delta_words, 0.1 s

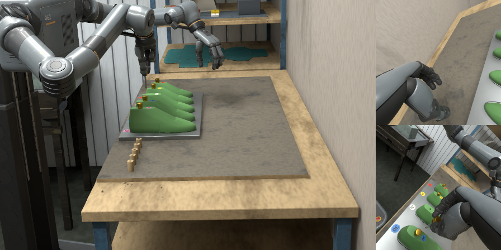R -169 428 1847, 0 100 0, 3 0 100, 9, tips 16 33 123, 24 58 125, 6 58 124, -13 42 57. L 57 464 2058, 0 100 0, -79 0 62, 50, tips 17 -13 124, 27 -79 125, 6 -80 125, -13 -40 67. Base. Camera 634, -1 32 95, 100 4 0

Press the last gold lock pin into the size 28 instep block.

R right 3 down 1 away 57 tipaway 0 close 9t503517495i499490496m500493497r500499501 L right 0 tipaway 0t500500500i500500500m500500500r500500499 B500500500
